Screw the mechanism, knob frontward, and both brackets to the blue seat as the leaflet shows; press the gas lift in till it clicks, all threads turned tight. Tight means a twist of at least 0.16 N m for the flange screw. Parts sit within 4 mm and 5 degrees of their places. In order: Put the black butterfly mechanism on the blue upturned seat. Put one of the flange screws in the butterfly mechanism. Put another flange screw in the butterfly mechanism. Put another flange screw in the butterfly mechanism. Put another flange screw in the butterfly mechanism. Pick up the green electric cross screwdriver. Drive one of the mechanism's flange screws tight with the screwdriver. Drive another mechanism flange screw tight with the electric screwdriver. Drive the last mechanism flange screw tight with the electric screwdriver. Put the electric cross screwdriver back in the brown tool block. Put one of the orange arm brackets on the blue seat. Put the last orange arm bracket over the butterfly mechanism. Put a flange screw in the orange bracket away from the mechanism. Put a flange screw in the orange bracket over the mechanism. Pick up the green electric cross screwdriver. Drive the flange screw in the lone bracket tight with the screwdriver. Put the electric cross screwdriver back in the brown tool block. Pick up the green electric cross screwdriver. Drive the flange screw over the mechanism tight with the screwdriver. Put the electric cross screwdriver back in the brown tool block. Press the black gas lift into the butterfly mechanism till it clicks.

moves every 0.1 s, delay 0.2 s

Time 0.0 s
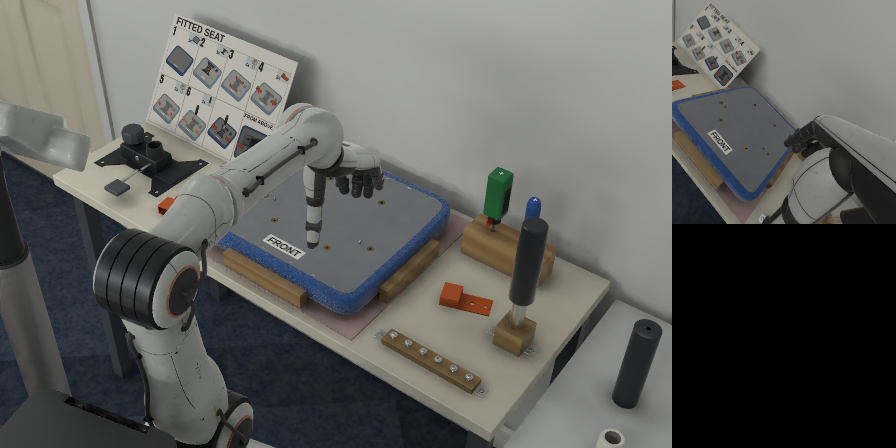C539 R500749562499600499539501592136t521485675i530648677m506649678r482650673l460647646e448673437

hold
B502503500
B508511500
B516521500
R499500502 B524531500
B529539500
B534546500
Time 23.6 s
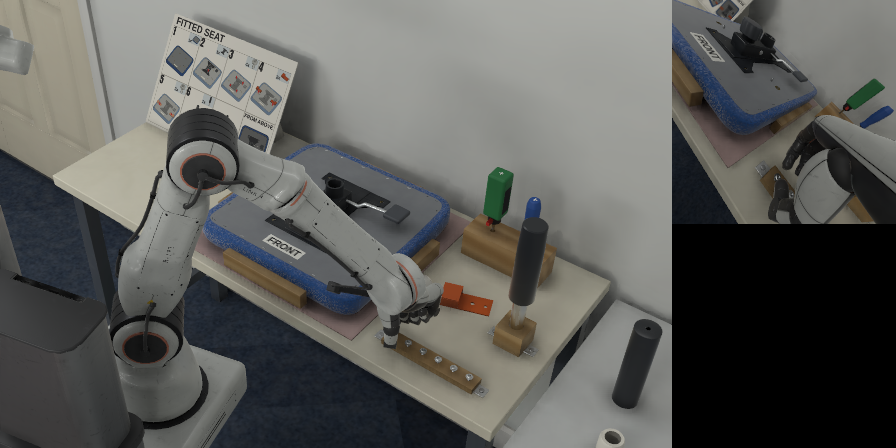C539 R532814550499600500530500595007t525546655i525587656m509562606r486557594l470555585e454677508

R500505501
R500509501
R500510501
R499508501
R499508500
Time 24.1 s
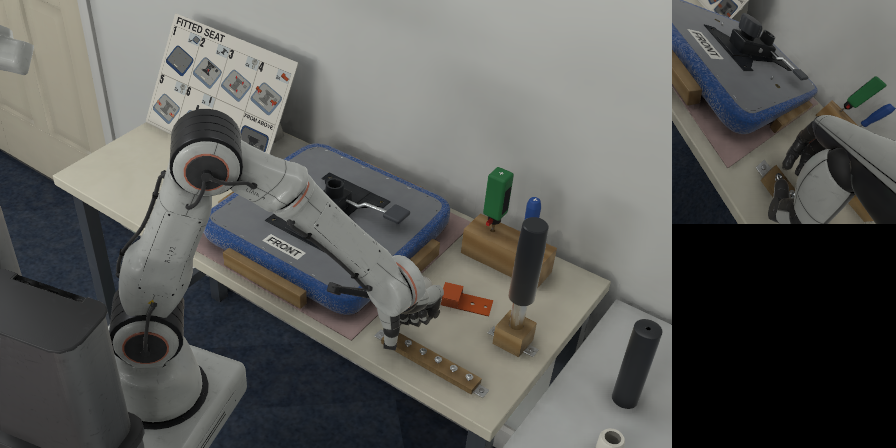C539 R532817550499600500531500595007t525546655i525587656m509562606r486557594l470555585e457678508

R500506500
R500504500
hold
hold
R499499499i499500502
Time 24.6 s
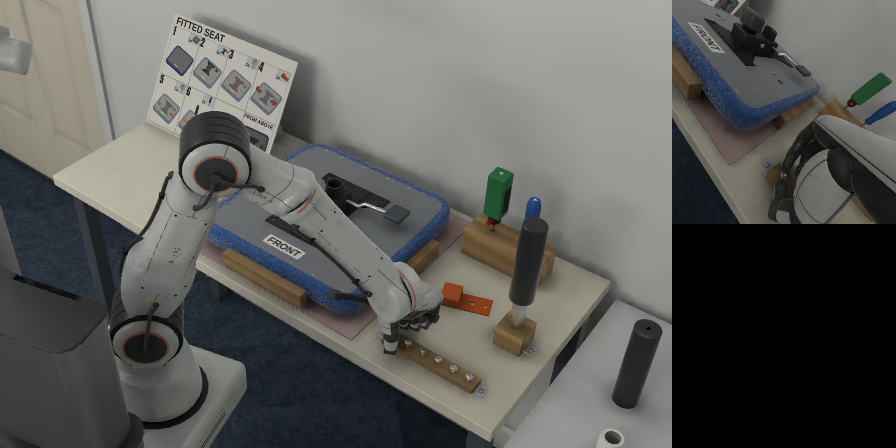C539 R532820551499600500531500595007t525546655i525587655m509562606r486557594l470555585e458679508

R499497499500499499500
hold
hold
R500499500
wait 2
R500498500500501501500i500500499
hold
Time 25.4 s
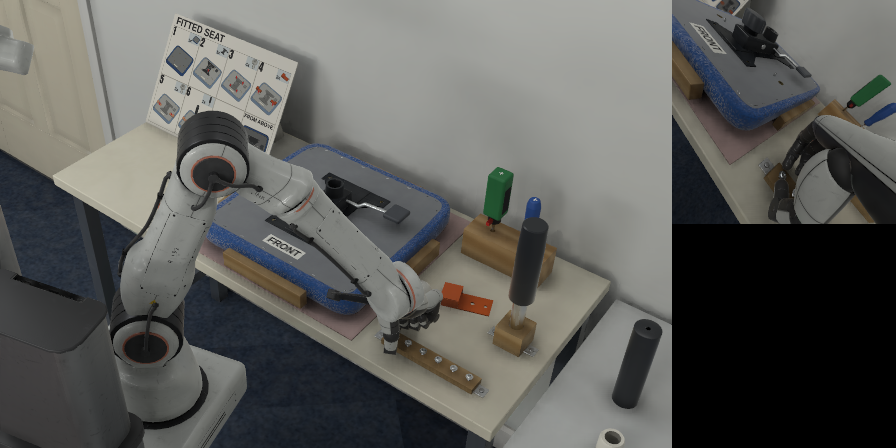C539 R532819550500600500530500595007t525546655i525587658m509562606r486557594l470555585e458678508

R500498500
hold
R499499500
hold
hold
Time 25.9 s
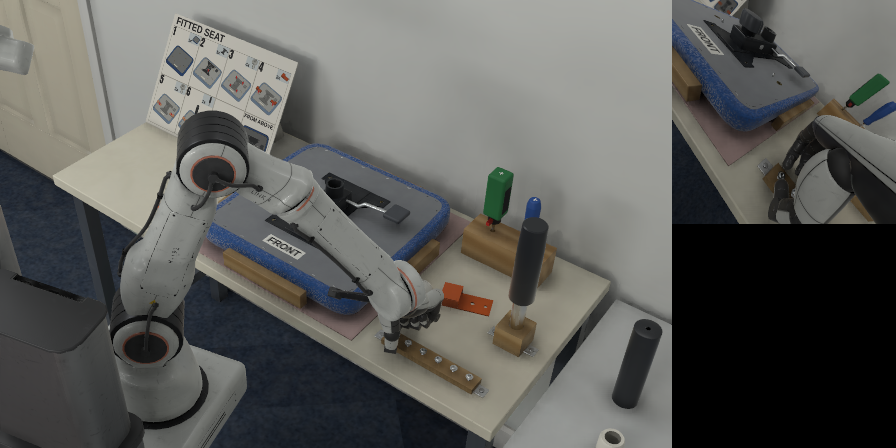C539 R532819550499600500531500595007t525546655i525587657m509562606r486557594l470555585e457678508

hold
Rt500505500i501495500
hold
Rt500505500i501495500
Rt500503500i500495500
Rt500503500i500495500
Rt500499499i500499499m500500499r500500499
Rt500502497i500497497m500500496r500500496l500501497
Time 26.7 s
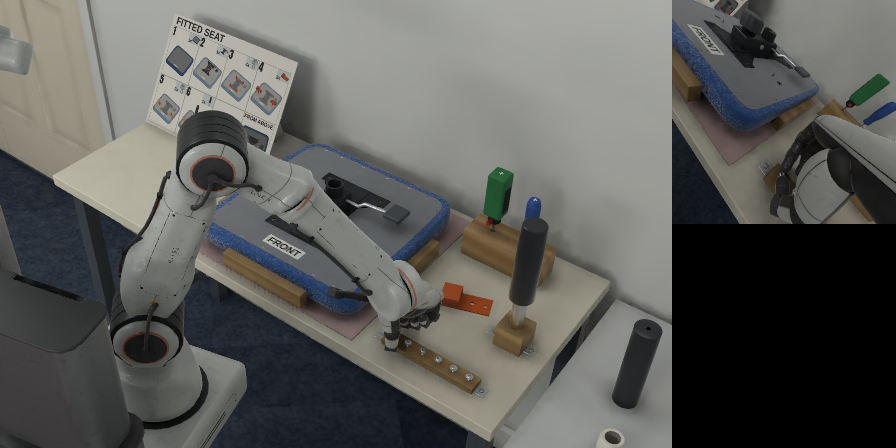C539 R532819550499600500531500595000t524552655i526581657m509562606r486557594l470555585e457678508

Rm500499495r500500496l501500496
R499498500t500504499i500497499m500500495r500500496l501500496
R499495500i500498500m500500495r500500496l501501496
R500493500t501502500m500500496r500500496
R500492500t501502499m500500496r500501496l500501497
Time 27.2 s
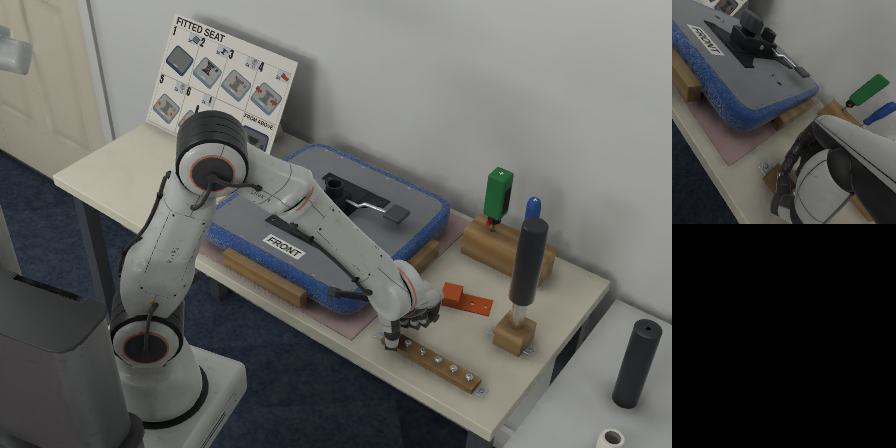C539 R532818550499600500531500595000t524553654i526578655m509562600r486557589l470556580e457678508

R499491500i501497499m500500496r500501496l500501497
R499489500m500501496l500501497
R499490500r499501498l500501498
R500495500t500503499i500498499m500501498r499502498
hold
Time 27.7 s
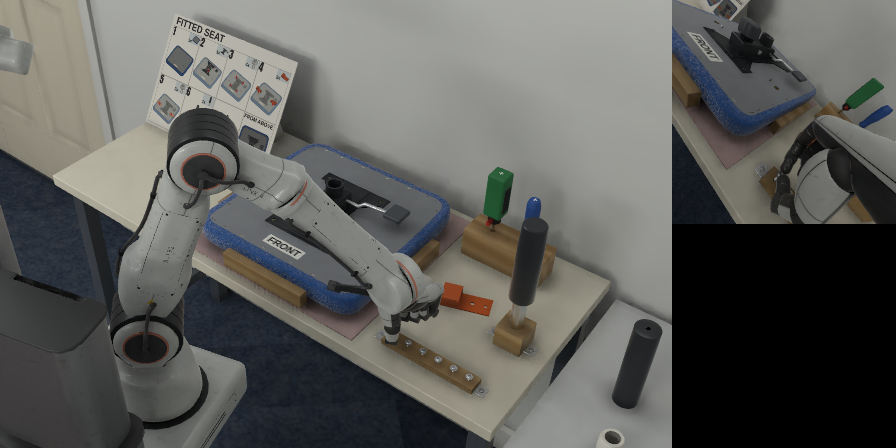C539 R532813550500600500531500595000t525554654i527578656m509562593r486558583l470558575e453676508

hold
hold
R493493503501498500500
R484487507501496500500
R474481512500493500500
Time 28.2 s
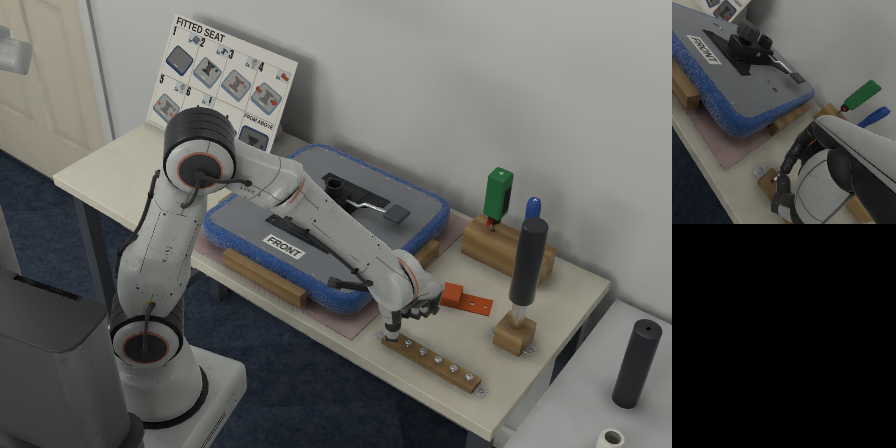C539 R531812551499600501530500596000t524554654i526578656m509563591r486559582l469558574e452676508

R465478516500490501500
R460475519501489501500
R457474521501488501500
R457476523501487502500
R458480526501487502500
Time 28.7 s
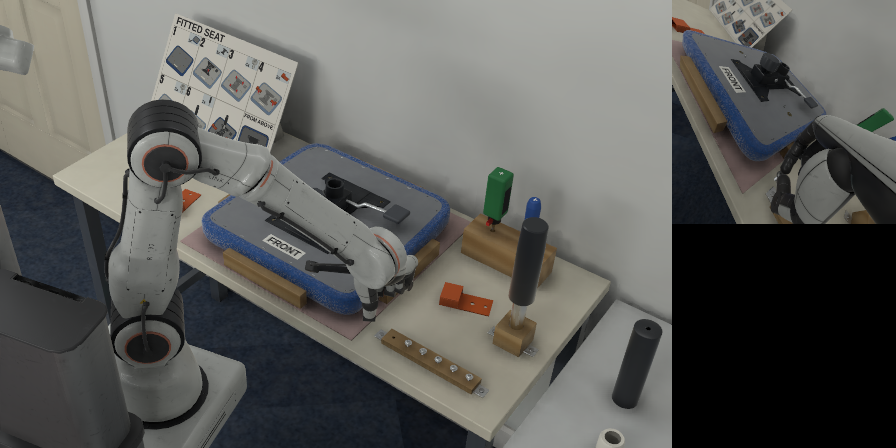C539 R515801558500600501515499599000t524554654i526578656m509563591r486559582l469558574e434672506

R460486532501487502500
R462491537501487502500
R464496540502487503500
R466499541502488502500
R466500543502488502500
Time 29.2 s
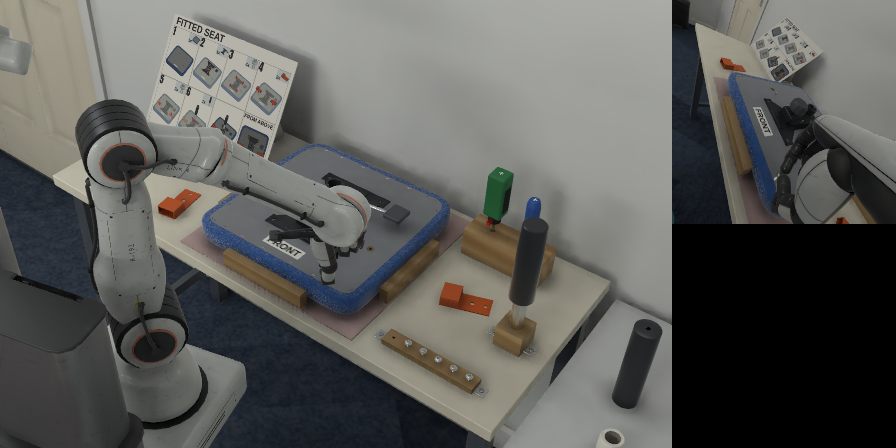C539 R493793574499600501490499600000t524554654i526578656m509563591r486559582l469558574e425672504

R466499543502488502500
R467499543503488502500
R467499542503488501500
R467499543503488501500
R470500544503488502500
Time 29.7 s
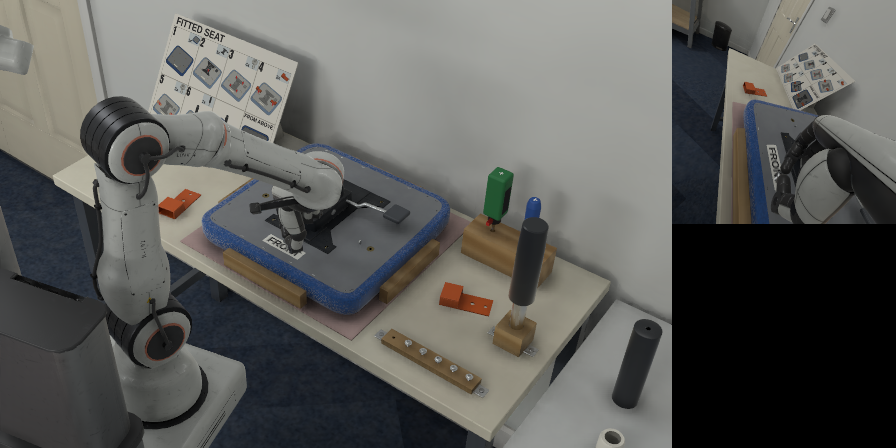C539 R474793597496600502468497595000t524554654i526578656m509563591r486559582l469558574e429672509

R482502546503487502500
R496505547503486502500
R509509542502488502500
R516512531502492501500
R513514517502496501500
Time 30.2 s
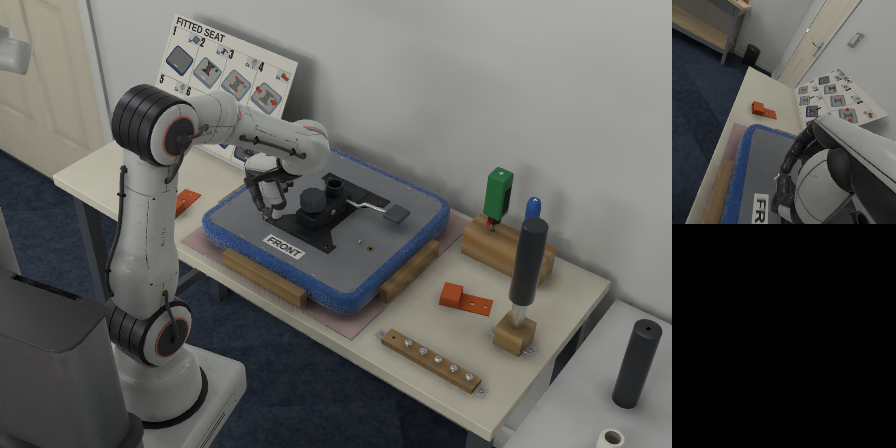C539 R465795623494600502444495583000t524554654i526578656m509563591r486559582l469558574e440676527

R506515506
R501509500502500500500
R500502499
hold
hold
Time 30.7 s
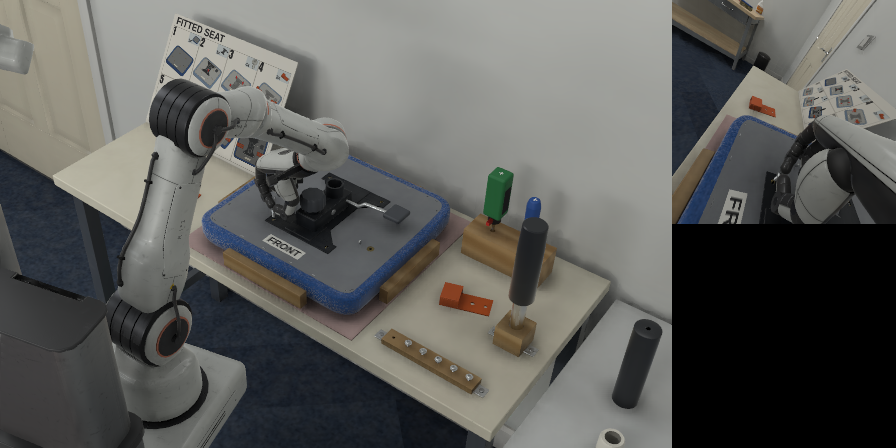C539 R468801628493600503441494580000t524554654i526578656m509563591r486559582l469558574e446680534

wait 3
R500499498
hold
R500499499
hold
hold
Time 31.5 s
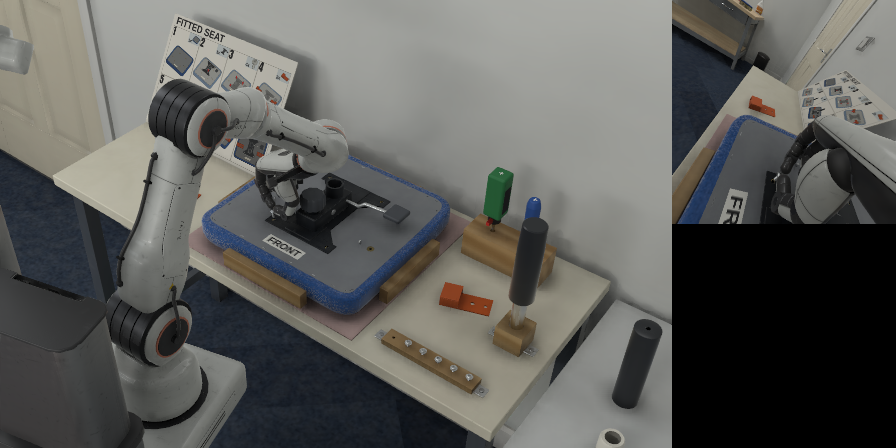C539 R468801628494600504441493580000t524554654i526578656m509563591r486559582l469558574e446679534

R501502499
R501504499t501502500i500497499r500501499
R501505499
R500504499
R500503499
R500503499
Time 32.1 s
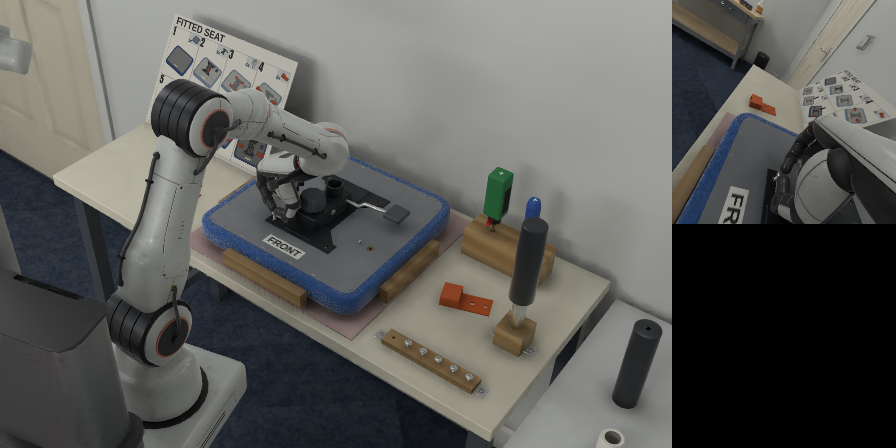C539 R468803628493600504441493580000t525554654i526578656m509563591r486560581l469558574e447680535

hold
hold
hold
R499499499t500502499i500498499
Rt500500499i500499500
Rt500499500i500501500
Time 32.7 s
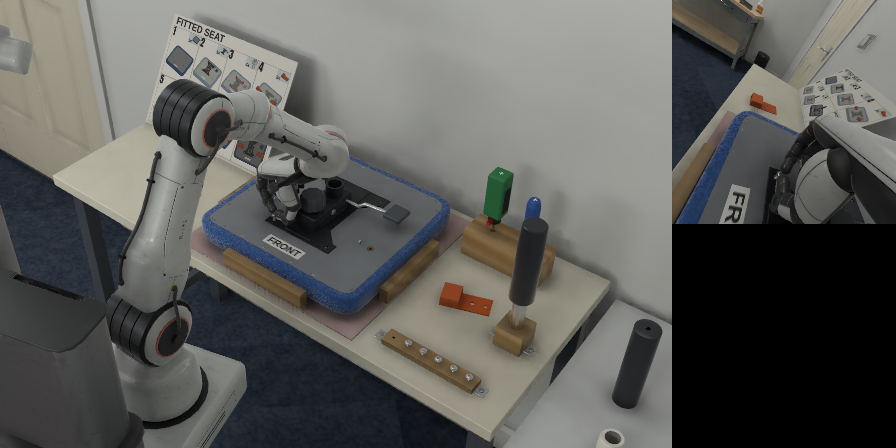C539 R468804628493600504441493580000t525554654i526578656m509563591r486560581l469558574e447680535

R500499499t500498500i500502500
Rt500497500i499503499
Rt500497500i499503500
Rt500494500i499507500m500498504r500498503l501498503
Rt500496500m500499507r500498506l501497504
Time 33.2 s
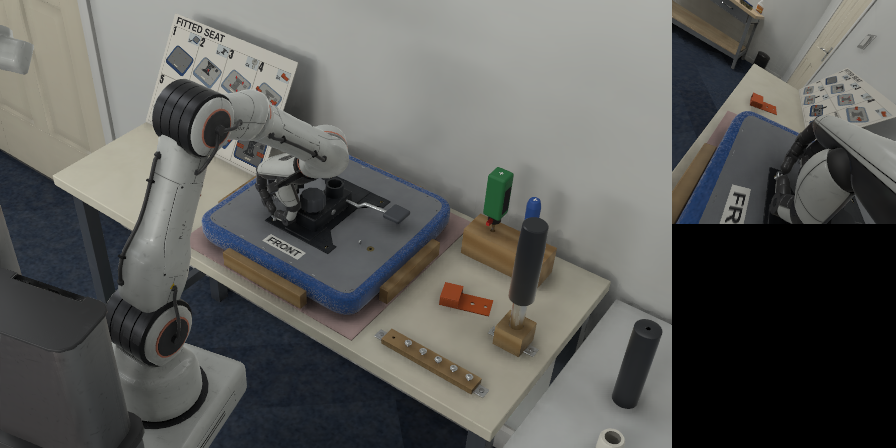C539 R468804628494600504441493580000t524551654i526581656m509563591r486560581l469558574e447680535

Rm500500509l501497505
Rm499501509l501498504
R499494498500501500500r500500503l500500502
R498485496r500500503l500500503
R492481487500503500500m500500502r500500503
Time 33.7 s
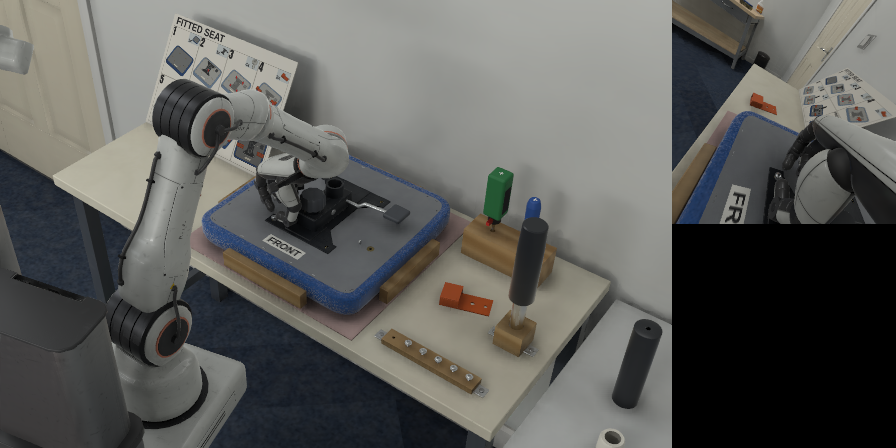C539 R468803627493600504441493581007t524546654i525587656m509562603r486558588l470555580e446680534

R484485472500507500500r500500503l501500502
R486490459500511500500r500500503l501501502
R500493452499513499500
R517496452498513499500r500499502
R528499454498512500500
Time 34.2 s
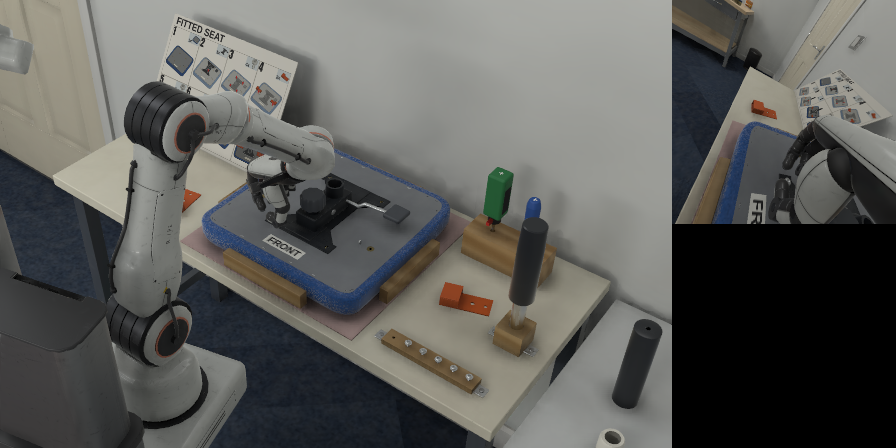C539 R465796611495600505454493589007t524547654i525587656m509561605r486558593l470555584e435673517

R533500457498511500500
R535501458497511500500
R535500458497511499500
R534501458497511499500
R535500458497511499500
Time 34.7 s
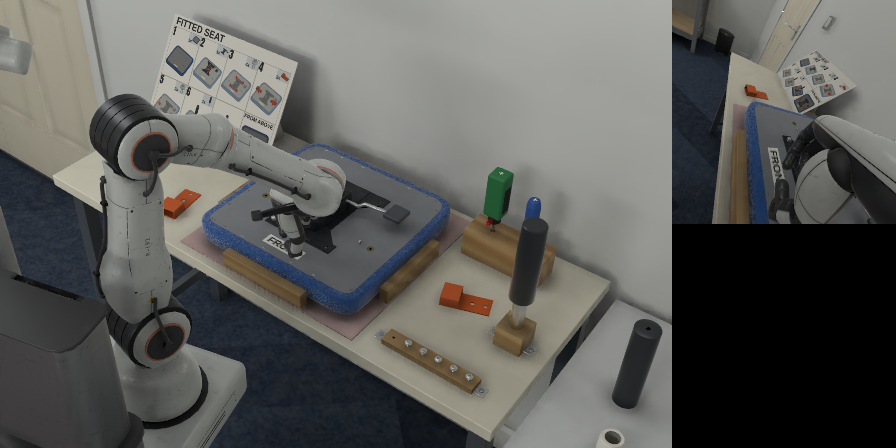C539 R480796590496600505473494596007t524547654i525587656m509561605r486557594l470556584e429672508

R535500457497511499500
R535501458497511499500
R537503459497511499500
R540507462497512499500
R542512467497512499500
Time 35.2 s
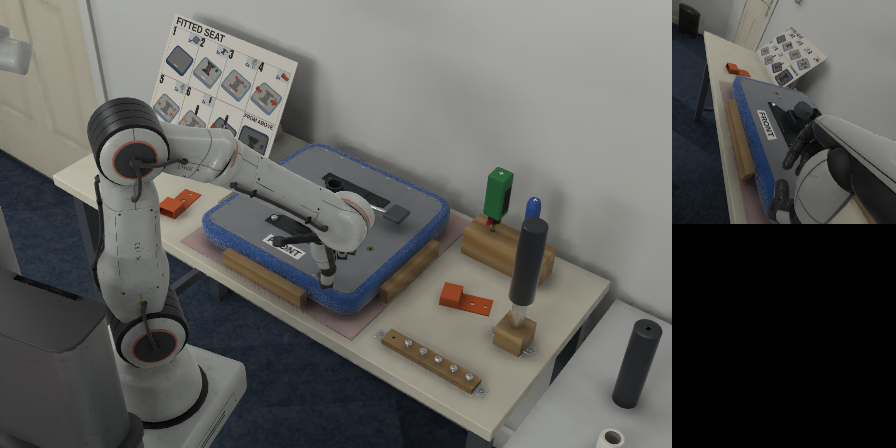C539 R499796568497600504494496600007t524547654i525587656m509561605r486557594l470556584e430672506

R543516472497511499500
R545519475497511498500
R546521477498512498500
R545521479498512498500
R539522481498510498500
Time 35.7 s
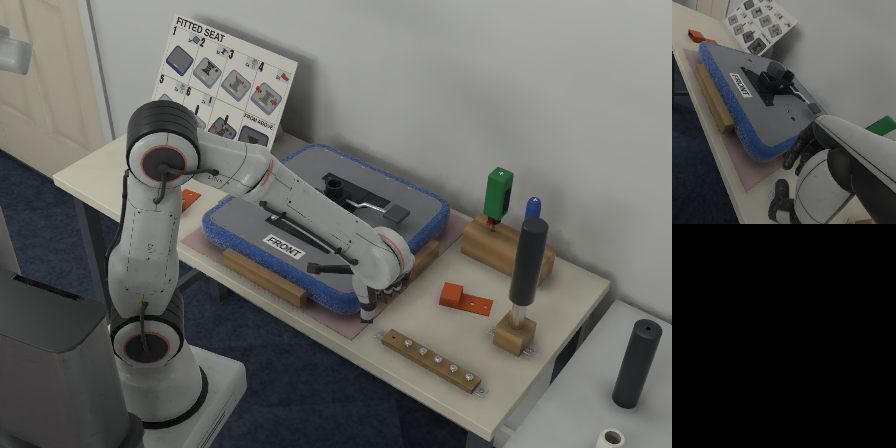C539 R525805551498600502519499598007t524547654i525587656m509561605r486557594l470556584e447675507

R529523486499507498500
R518522491499505498500
R508519496
R502512500
R500505501
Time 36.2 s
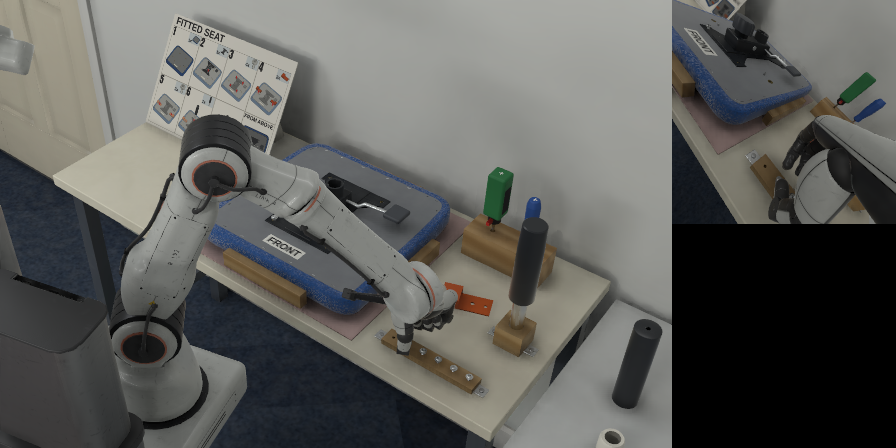C539 R538817545498600500531500595007t524547654i525587656m509561605r486557594l470556584e461680507

hold
hold
hold
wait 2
R499500501
hold
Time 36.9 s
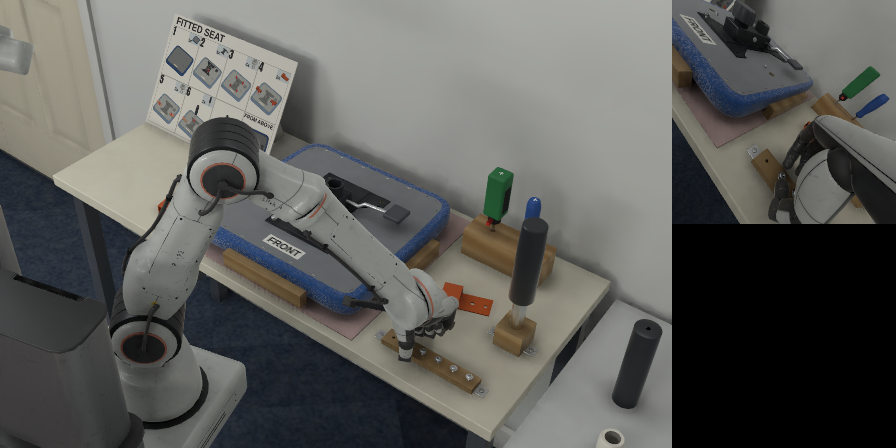C539 R539819545500600500531500595007t524547654i525587656m509561605r486557594l470556584e462680507

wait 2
Rt500505500i501495500
hold
Ri501495500
Rt500502500i500495500
Rt500502500i500495500
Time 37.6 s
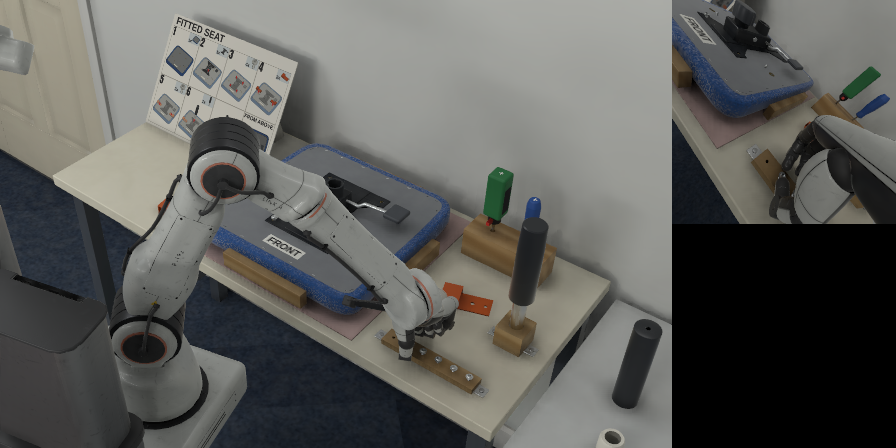C539 R539819545500600500531500595000t525551654i526583657m509562605r486557594l470556584e462680507

Rt500499500i500499500r500500499
Rt500501499i500498498m500500498r500501497l500500498
Rt500502498m500500495r500500496l500500496
R499498500t500504498i500496498r500500496
R499495500m500500495r500500496l501501496
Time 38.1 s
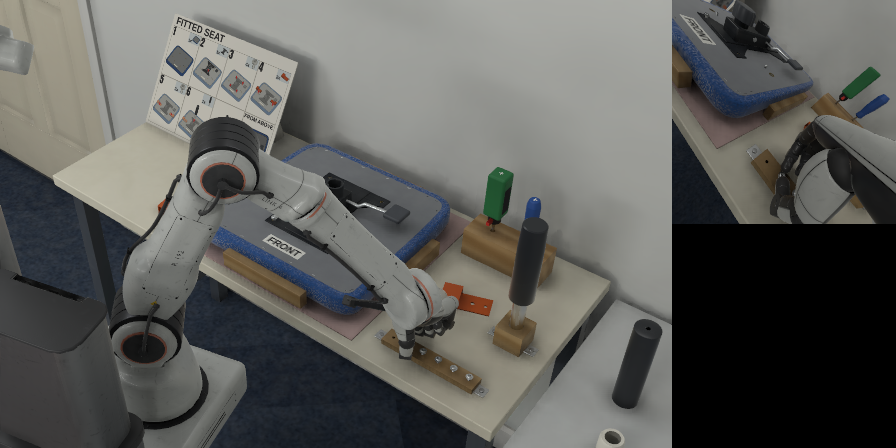C539 R539819545500600500531500595000t524551654i526580656m509562604r486557592l470556583e462680507

R499493500i500498500m500500496r500500496l501501496
R500492500t501502500m500500496r500501496
R500490500t501503500m500500496r500501496l500501497
R500488500i501498499m500500496l500501497
R499490500i500497499m500501497r499501497l500501498
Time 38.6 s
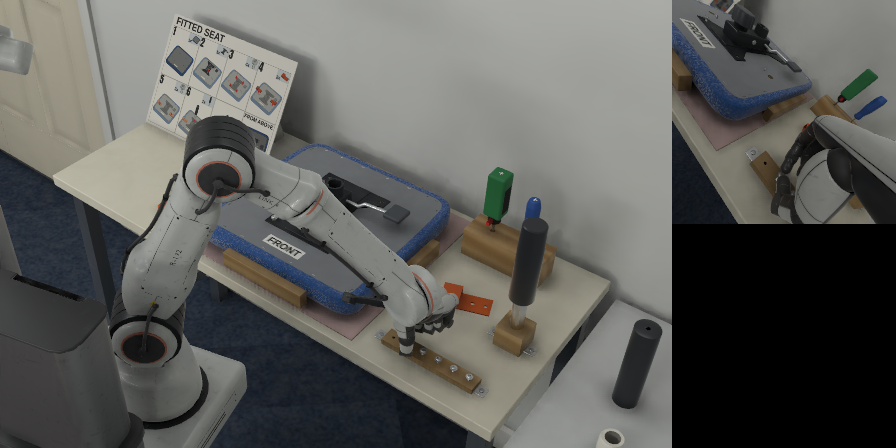C539 R539815545500600500531500595000t524553654i526579656m509562595r486558585l470557577e459679507

R499495500
Rt500503499m500501498r499502498l500501499
hold
hold
R496492505
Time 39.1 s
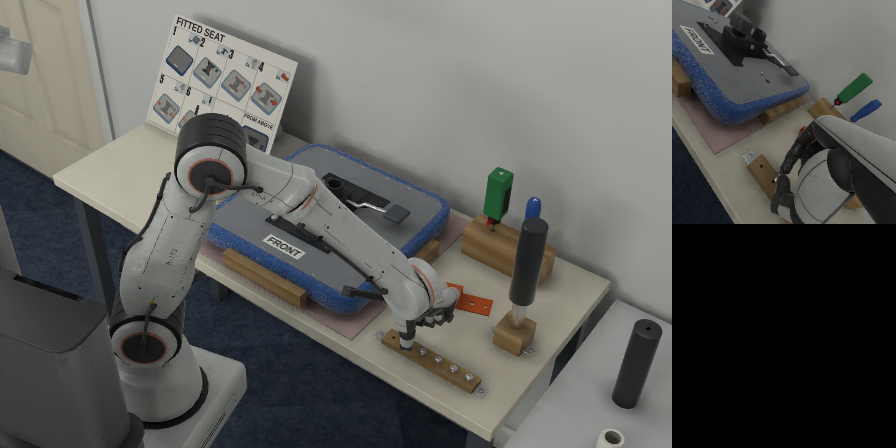C539 R539813545500600500531500595000t524553654i526578656m509563592r486559582l469559574e458678506

R492484511
R487477518501501500500
R483473525501502500500
R479471530501502500500
R476471534501502500500
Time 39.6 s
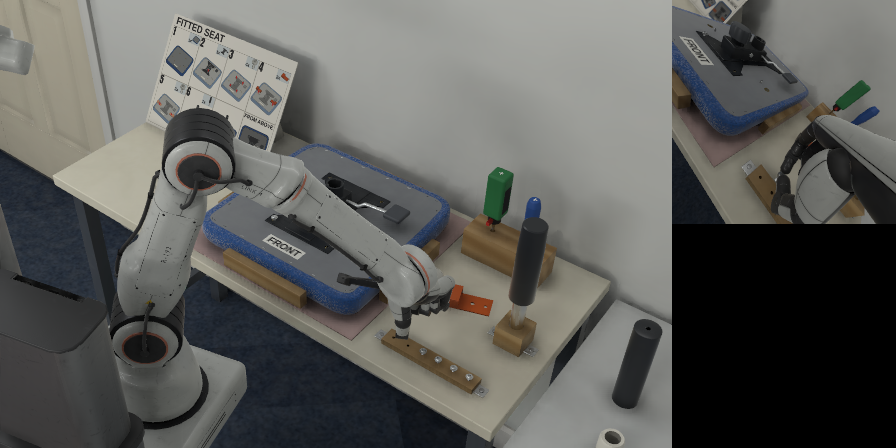C539 R534805551500600501532499595000t524554654i526578657m509563591r485560581l469559574e448675508

R474476538502502500500
R473483540502503500500
R472491542502503500500
R472497541502502500500
R471500541502502500500
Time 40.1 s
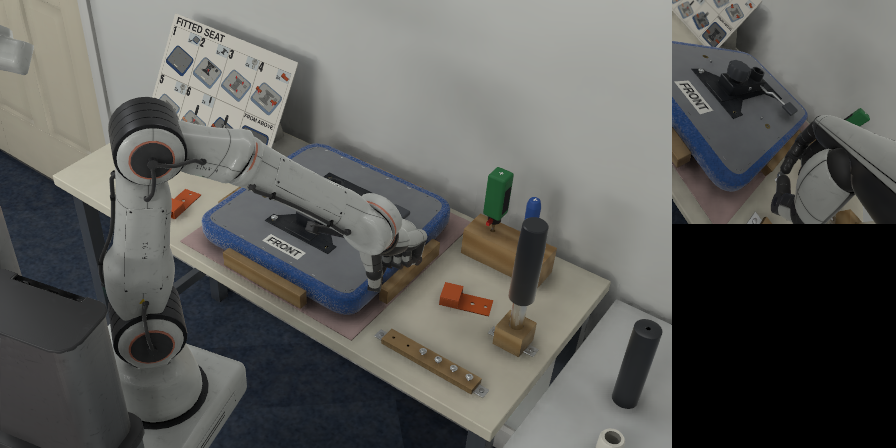C539 R521793571501600502536498593000t524554654i526578657m509563591r485560581l469559574e431672507

R471501542503502500500
R471503542503502500500
R472505541
R476508535502501500500
R481511528502502500500
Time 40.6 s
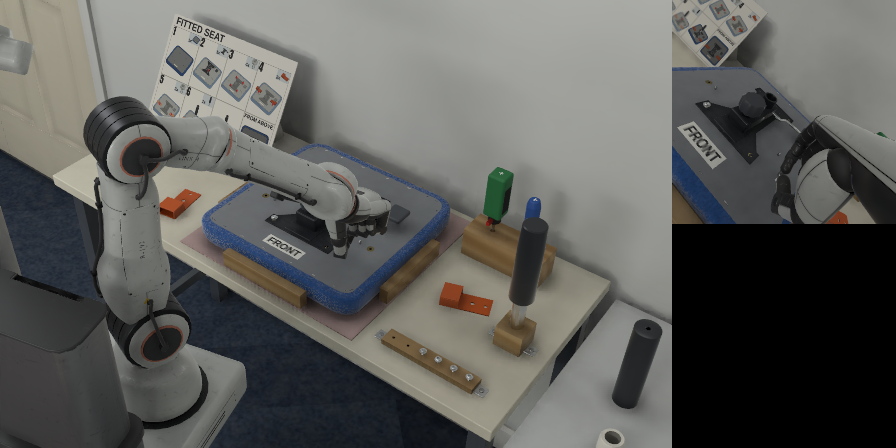C539 R505794594501600504540496591000t524554654i526578657m509563591r485560581l469559574e428672508

R490513515
R497513504
R500508499
R500502499
hold
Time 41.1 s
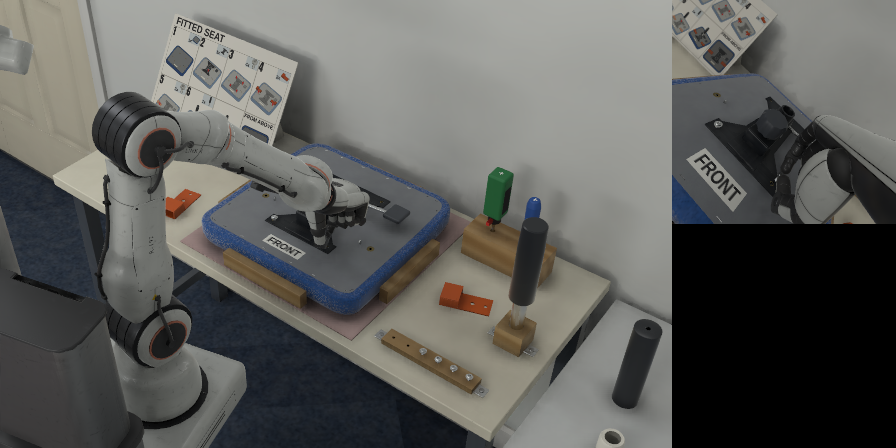C539 R498801603501600505542495591000t524554654i526578657m509563591r485560581l469559574e431672512

hold
R500500499502500500500
R500502499503499500500
R500503498503499499500
R499503498502500499500
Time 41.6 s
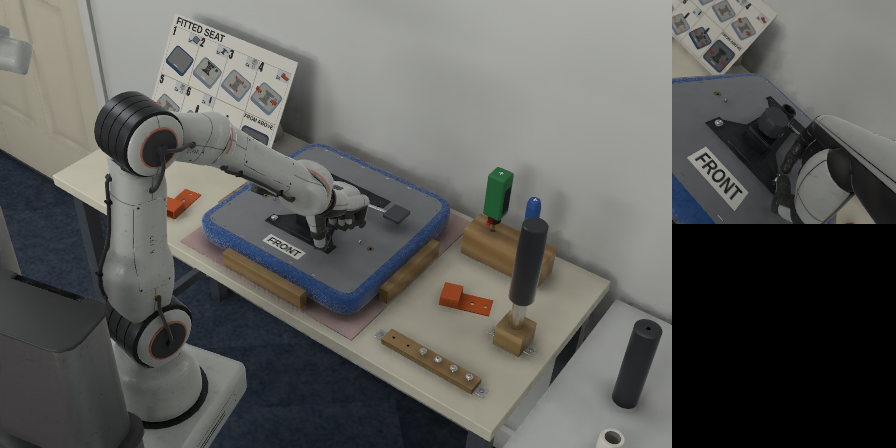C539 R498801603501600507542493591000t524554654i526578657m509563591r485560581l469559574e432672512

R499503499
R500504500
R500505500
R500504499
hold
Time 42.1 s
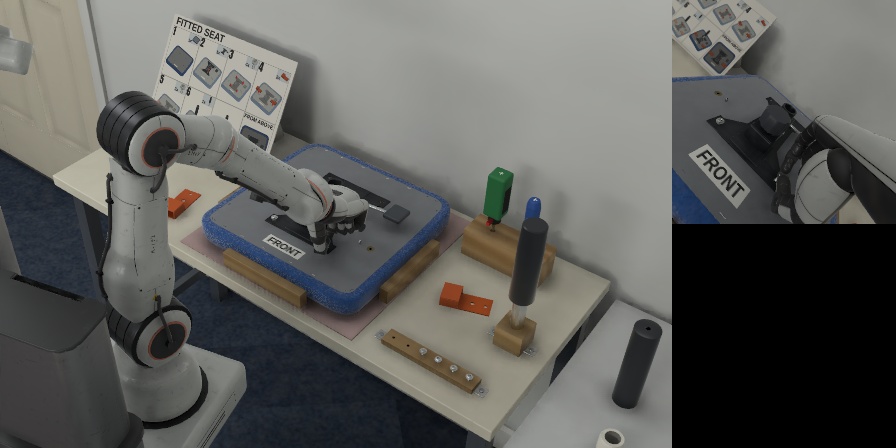C539 R498804603502600509541491591000t524554654i526578657m509563591r485560581l469559574e433672513

hold
hold
Rt500502499i500498499
Rt501500500i500499500
Rt500499500i500501500
Rt500498500i500502500
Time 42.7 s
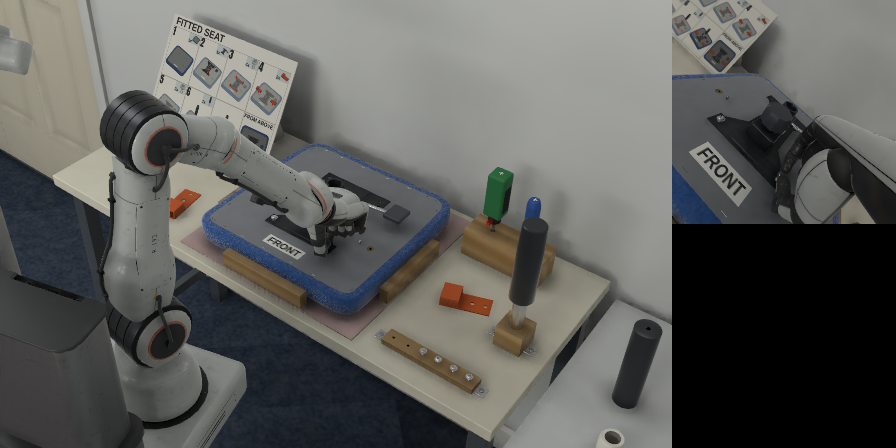C539 R498804603502600509541491591000t524553654i526579657m509563591r485560581l469559574e433672513

Rt500497500i500503500
Rt500497500i500503500
Rt500495500i499506500m500499505r500498503l500499502
Rm500500508r500498506l501496504
Rm500500509r500499505l501497505
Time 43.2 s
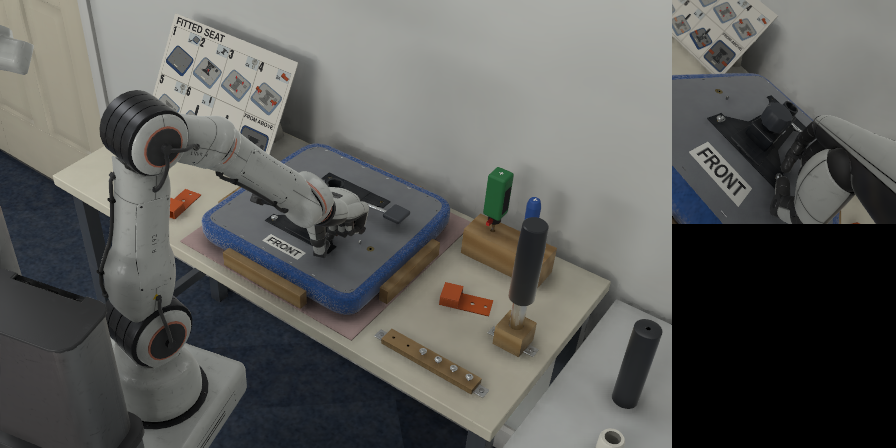C539 R498804603502600509541491591003t524549654i526583657m509563592r486559582l469559574e433672513

Rm500499508r500500503l501498505
Rr500500503l501500502
Rm499500503r500500503l501500503
R500495499m499501502r500500503
R501486497r500500503l500500503
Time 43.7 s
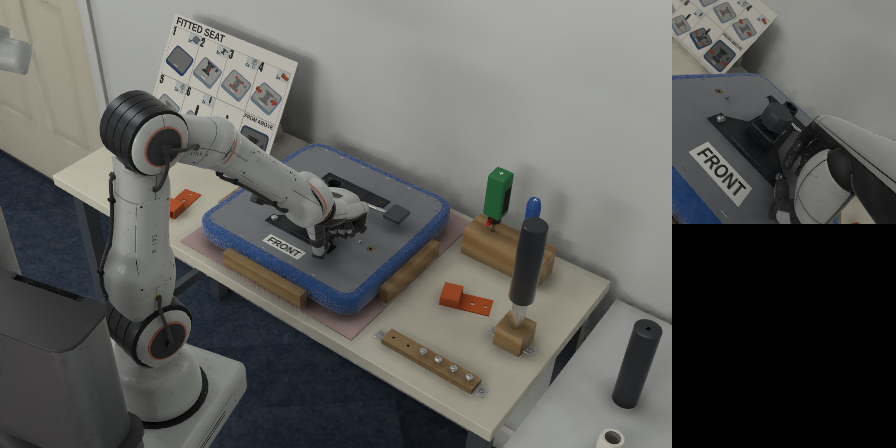C539 R498804603502600509541491591007t524546654i525587657m509561604r486558589l470555580e433672513

R508483489m500500501r500500503
R518487475499499500500l500500502
R526492464498498501500
R529494459498498501500
R530496458498498501500
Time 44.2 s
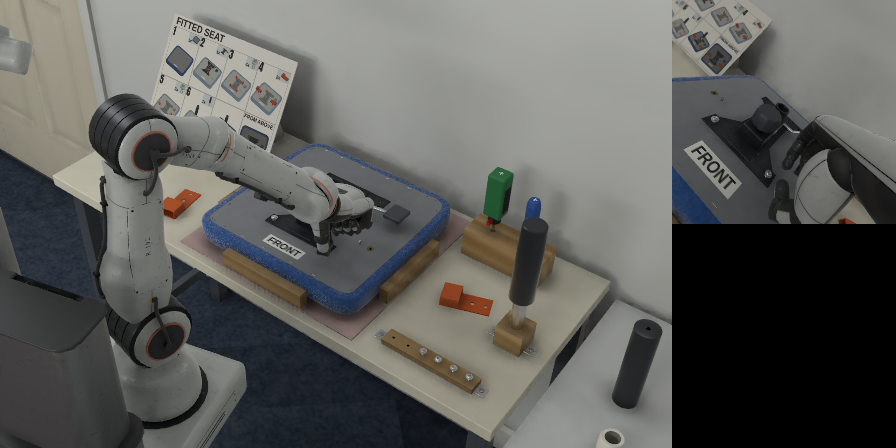C539 R505798594502600509540491591007t524546654i525587657m509562605r486558593l469555585e430672508

R531498457497498500500
R532499457497498500500
R531501457497498501500
R531503457497498501500
R530507458496498500500
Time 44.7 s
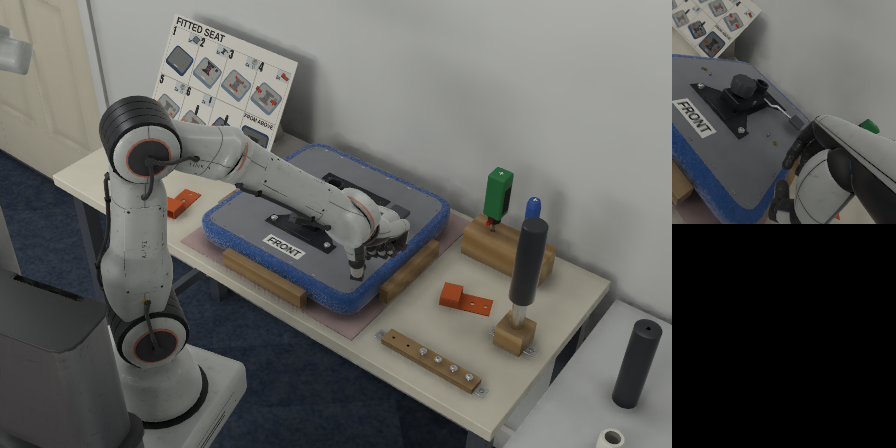C539 R520796574501600507537493593007t524546654i525587657m509562605r486558593l469555585e435672508

R530513459496498500500
R528519461497498500500
R528524462497498500500
R526526464497498500500
R521528470498498500500
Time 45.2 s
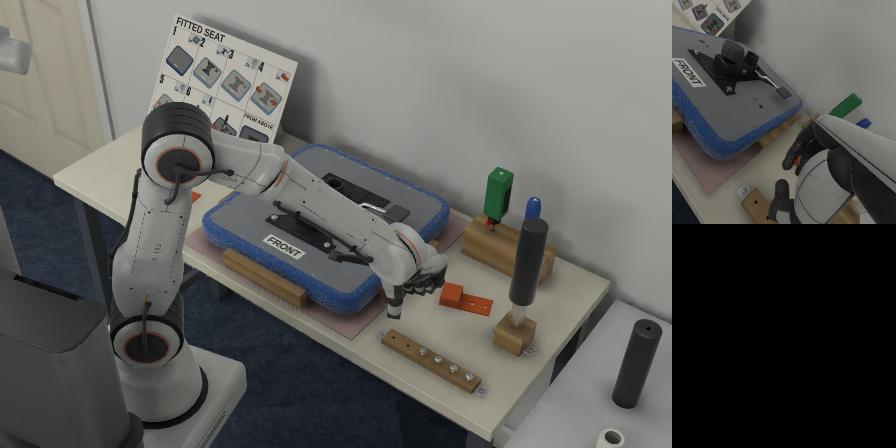C539 R537803552500600503533497594007t524546654i525587657m509562605r486558593l469555585e452676507

R515527479498499500500
R508523489
R502518496
R500511499
R499504500
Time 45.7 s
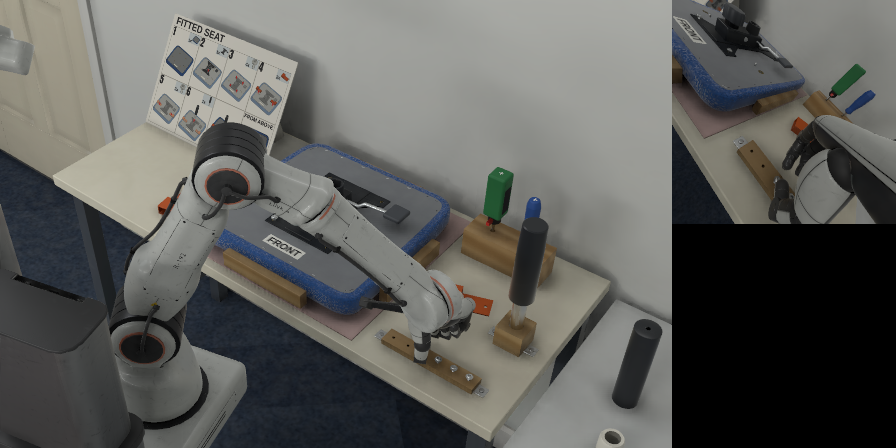C539 R546818540499600500530500595007t524546654i525587657m509562605r486558593l469555585e466682505

hold
hold
hold
Rt500505500i500494499
hold
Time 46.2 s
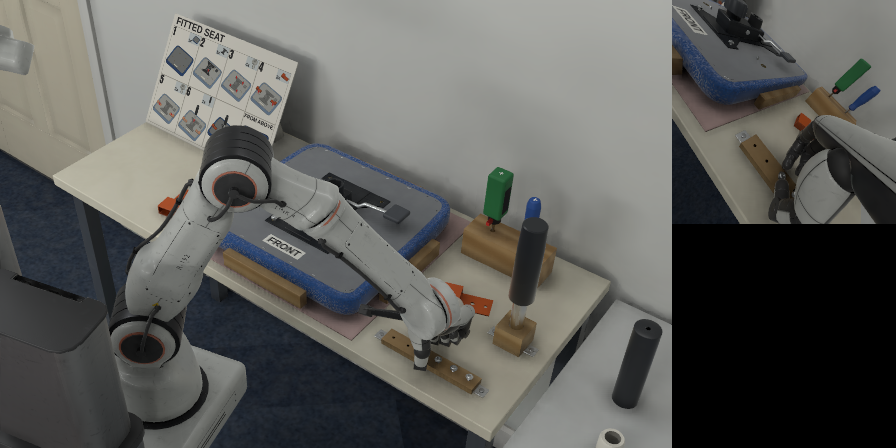C539 R546819540500600500531500595007t524546654i525587657m509562605r486558593l469555585e466682505

Ri501495500
Rt500503500i501495500
Ri501495500
Rt500499500i500499500
Rt501501498i500498498m500500499r500500499l501501498
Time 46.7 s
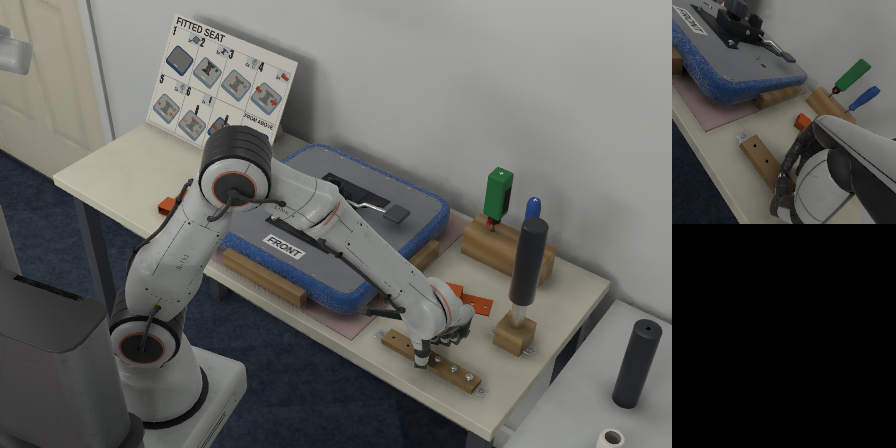C539 R546819540500600500531500595000t524551655i526580657m509561605r486558593l469555585e466682505

Rt501502498m500500495r500500496l501501496
R499499500t500504499i500496499r500500496
R499495500t500503500m500500495r500500496l501501496
R499493500m500500496r500500496l501501497
R500491500t501503499i501497499m500500496r500501496l501501497
